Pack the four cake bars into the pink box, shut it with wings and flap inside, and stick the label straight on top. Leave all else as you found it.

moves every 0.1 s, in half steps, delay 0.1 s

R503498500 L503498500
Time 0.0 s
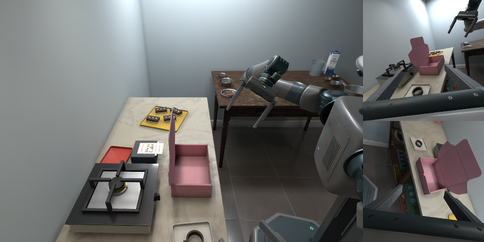C533 R564628444444573461418458540128e601623542 L541640327456507589589513543128e625700275

R503494500 L503494500
R503482500e500486500 L503482500e498484501
R503464500e501470502 L501464502e498466501
R501446502e501450502 L503446503e497448500
R504434502e500440500 L504432502e495438494
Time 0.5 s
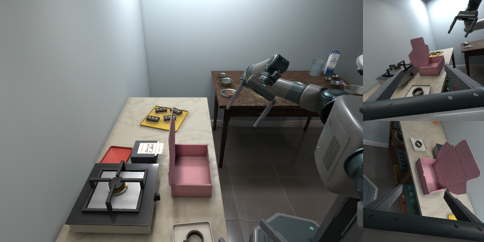C533 R564625444444573461418459540128e601620542 L541638326456507589589513543128e625698275

R504432502e499438498 L504432502e495438494
R504434502e499442498 L503434500e495440494
R503444500e500448500 L501442502e497446500
R501446502e501450502 L501446502e498446501
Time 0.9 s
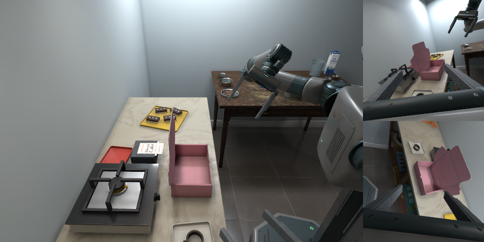C533 R565615444444573461418458540128e601610542 L541627327456507589589513543128e624688274

R501446502e501450502 L501444502e498446501
R503446503e501450502 L503446500e501446502
R504454502e501456502 L503454500e504450505
R503470500e503472503 L503470500e505466506
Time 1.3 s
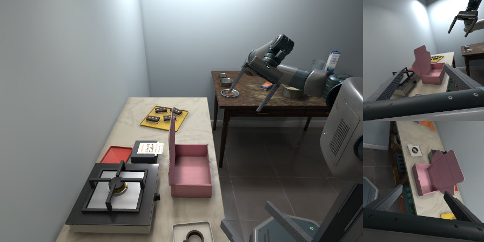C533 R564606444444573461418459540128e601601542 L541619327456507589589513543128e624679274

R503486500
hold
hold
hold
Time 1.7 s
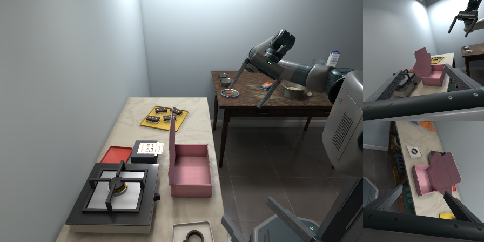C533 R564602444444573461418459540128e601597542 L541615327456507589589513543128e625675275

B500496506
L504496502 B499486520
B499472538
B498460553
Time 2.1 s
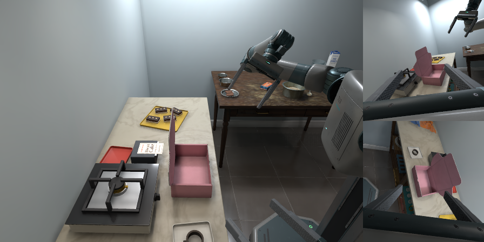C533 R563602442446574460417458537128e599597543 L544616324452507588588513546128e628675276

B499453563
B499450568
B499450568
B499455562
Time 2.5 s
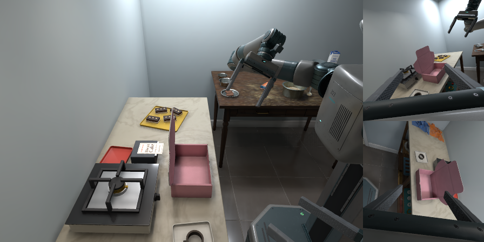C533 R563602443454573450412458521128e580597546 L565615323438507578578513561128e654675287

B499465550
B499477533
B499489515
hold
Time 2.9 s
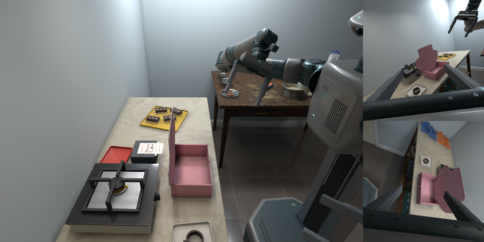C533 R561602441460573445410459510128e563597545 L578615323428507569569513571128e675675301

hold
hold
hold
hold
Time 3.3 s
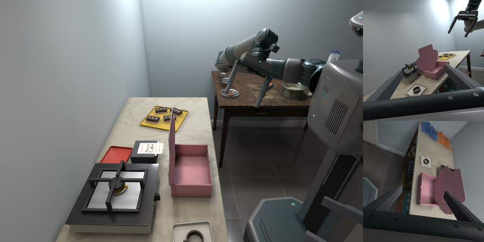C533 R561602440460573445410458510128e563597545 L578615322428507569569513571128e675675301

hold
hold
hold
R479516537499506496497
R456536571499514493494
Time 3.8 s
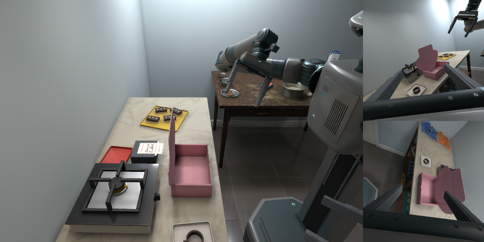C533 R561602441460573445410458510128e563597545 L578615322428507569569513571128e675675301

R435552602498520489500
R431556612499520487497
R429556613498520486500
R429556610499520487497
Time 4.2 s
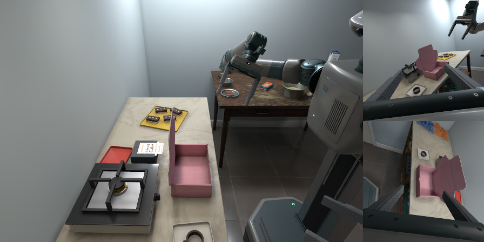C533 R552609454460575448409464518119e573606559 L578615322428507569569513571128e675675301

R431556609499522487500
R431556609499522487497
R431556609499522487500
R429556610499522487497
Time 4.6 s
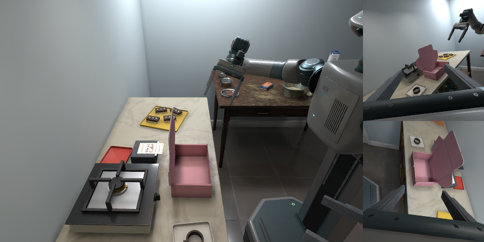C533 R540619471460578452409471529113e587612572 L579615322428507569569513571128e675675301

R429556610499522487500
R429556610499522487497
R431556609499522487500
R431556609501522489497
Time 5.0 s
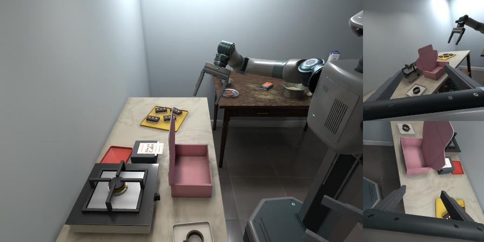C533 R528628489461581456411479540107e598615579 L578615322428507569569513571128e675675301

R431556609501522489500
R431556609501522489497
R431556609499522487500
R429554607499522487497
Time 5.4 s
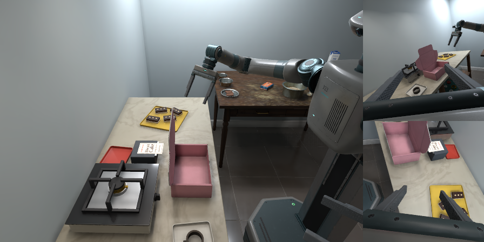C533 R516638507462584460415486550101e603616582 L578615322428507569569513571128e675675301

R429554607499522487500
R431556606501522489497
R431556606501522489500
R431556606501522489497
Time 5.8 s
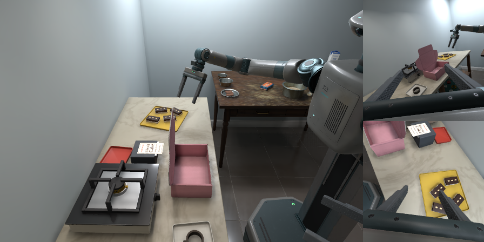C533 R504647525465586463420493560095e602618581 L578615322428507569569513571128e675675301

R431554606501522486500
R434552601501520489500
R453536571501516492500
hold
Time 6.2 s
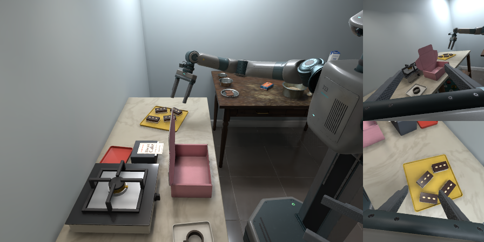C533 R492657543467589467428499569092e596619577 L578615322428507569569513571128e675675301

R494502511
hold
hold
hold
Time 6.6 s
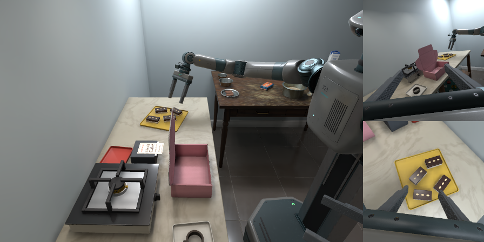C533 R489659548468589468431501572092e594619575 L579615322428507569569513571128e675675301

hold
hold
R500494497
hold
hold
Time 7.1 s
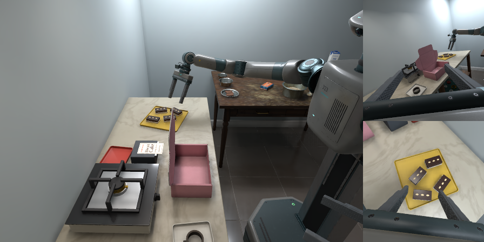C533 R489659547467589469431500572092e594619575 L578615322428507569569513571128e675675301

hold
R505534503500496500500
R507570505500492500500
R508598506502490499500
R505596506500494500497
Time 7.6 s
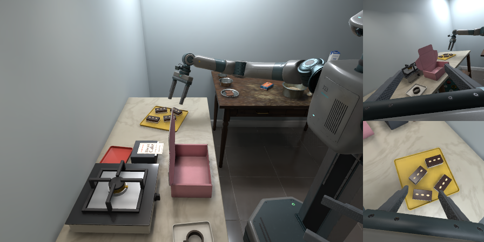C533 R489663548468589468430500571092e594621575 L579615322428507569569513571128e675675301

R503576503501496502496
R503554500501500502497
R502528499
R503512500500500500500
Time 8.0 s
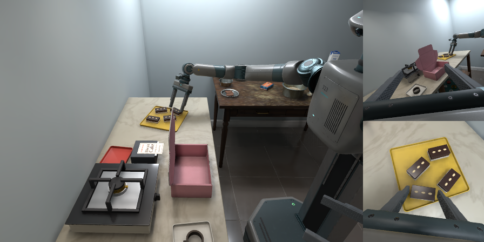C533 R490677548469589467427500569086e595626574 L578615322428507569569513571128e675675301

hold
R503498500500500500497
hold
R502496499500500500497
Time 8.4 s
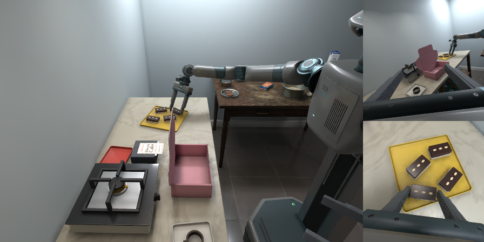C533 R490679548469589467427500569083e595627574 L578615322428507569569513571128e675675301

hold
R502498499500500500497
hold
hold
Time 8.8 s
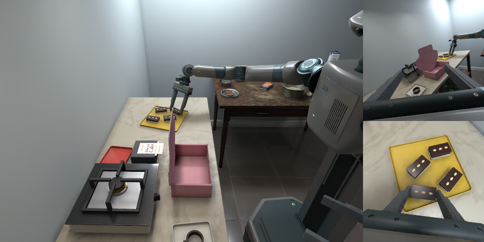C533 R490679548469589467427500569078e595627574 L578615322428507569569513571128e675675301

R503498500500500500497
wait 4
R503498500500500500497
R503498500500500500496
R503498500500500500509
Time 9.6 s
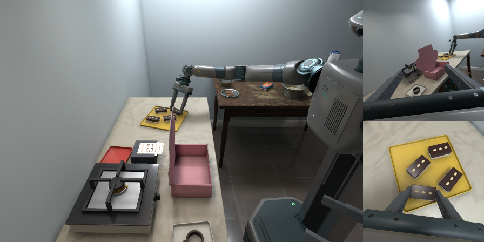C533 R490679548469589467427500569074e595627574 L578615322428507569569513571128e675675301

R503498500500500500497
R503500500500500500496
R503498500500500500509
R503498500500500500497
hold
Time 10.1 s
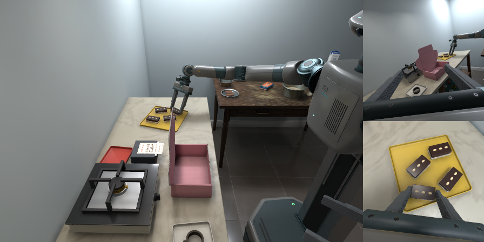C533 R490679548469589467427500569072e595627574 L578615322428507569569513571128e675675301

R502498499500500500509
R502498499500500500497
R502498499500500500496
R502498499500500500509
R500498500500500500509
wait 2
R503498500
R503496500
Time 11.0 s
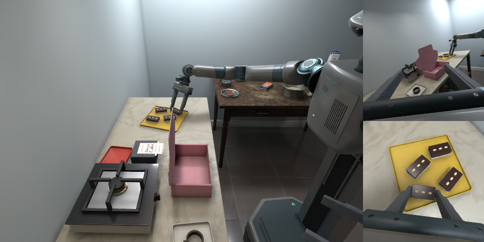C533 R490679548469589467427500569072e595627574 L578615322428507569569513571128e675675301

R503480500
R504458499
R505420493
R510396481500502500500
R521398452500508500500
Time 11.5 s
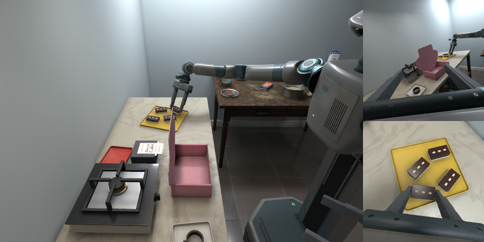C533 R490674548469589467427500569072e595625575 L578615322428507569569513571128e675675301

R536416420500514500500
R548444394500518500500
R554462380500520500500
R556474376499520498500
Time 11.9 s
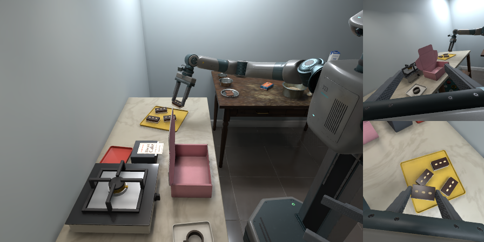C533 R494659538467590470432499574071e597620577 L578615322428507569569513571128e675675301

R555476372497520500500
R554478370497520500500
R551478370497520500500
R545480370499520498500
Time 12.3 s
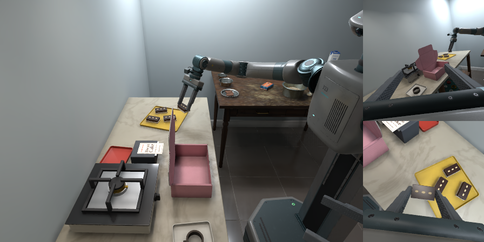C533 R503655517463590474442499581072e597621577 L578615322428507569569513571128e675675301

R538484368499522498500
R530488367500522500500
R523490365500522500500
R516492364500522500500
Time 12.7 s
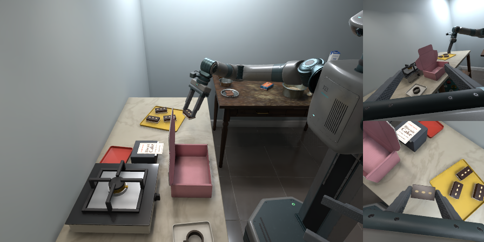C533 R510653495461590479452500588072e588624569 L578615322428507569569513571128e675675301

R510494363500522500500
R503496361500522500500
R499498362498522501500e418508380
R493500362498522501500e421488380
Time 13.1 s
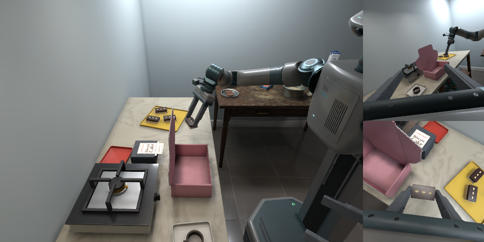C533 R512652473459590484464500593072e574628552 L578615322428507569569513571128e675675301

R490502365498522501500e425464385
R486504366498522501500e430456381
R483504366498522501500e435450378
R480508366498522501500e444458373
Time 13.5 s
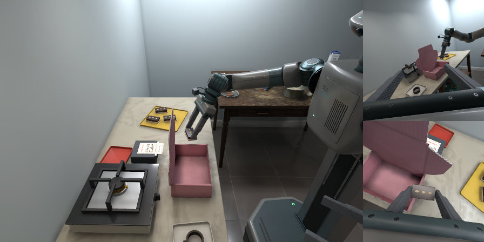C533 R510653450457590490477500597072e561624532 L578615322428507569569513571128e675675301

R477508368498522501500e453466365
R474508368500522500500e464482356
R473508369498520501500
R470510369498520501500
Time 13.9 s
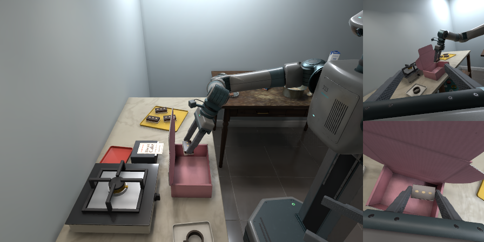C533 R506655427456590496489500599072e553618510 L578615322428507569569513571128e675675301

R471510376498520501500
R480508411
hold
hold
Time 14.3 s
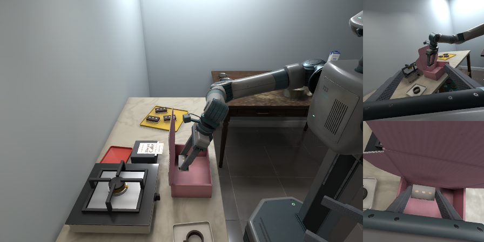C533 R501657407456590501501499600072e551617487 L578615322428507569569513571128e675675301

R503496503498500501500
hold
R501498502
R500520500
